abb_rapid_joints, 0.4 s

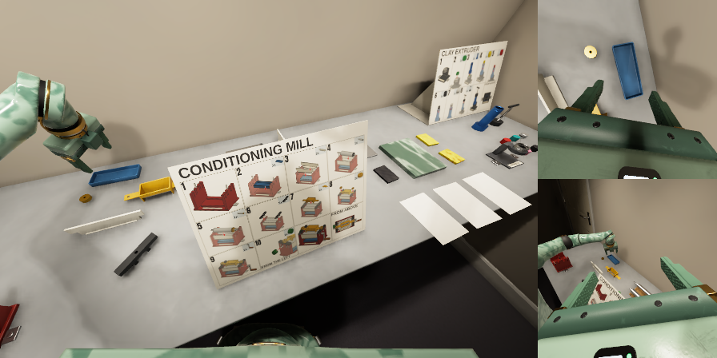R joints 108 45 -37 125 -107 79 -13, 396 -63 523, 45 85 -29, 87 -34 35, 110. L joints 72 62 -51 87 -164 116 59, 566 506 126, 21 30 -93, 97 -16 17, 80. Torso joints 257. Base. Head 0 50. Camera 178 0 487, 64 0 -77, 0 -100 0
T_ROB_R: MoveAbsJ [107.6,44.6,-37.2,125.3,-106.7,79.0,-12.7], vmax, fine, tool0;
T_ROB_R: g_MoveTo 110.0;
T_ROB_L: MoveAbsJ [72.1,62.1,-51.3,86.5,-163.8,116.2,58.8], vmax, fine, tool0;
T_ROB_L: g_MoveTo 80.0;
Set_torso [257.1];
Set_base [0.0,0.0,0.0];
Set_head [0.1,50.0];

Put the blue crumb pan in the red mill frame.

T_ROB_R: MoveAbsJ [107.8,44.5,-37.2,125.1,-106.6,79.1,-12.8], vmax, fine, tool0;
T_ROB_L: MoveAbsJ [88.2,50.2,-70.4,55.1,-158.6,119.9,66.8], vmax, fine, tool0;
Set_torso [256.1];
Set_base [0.1,0.2,0.0];
Set_head [0.1,49.9];
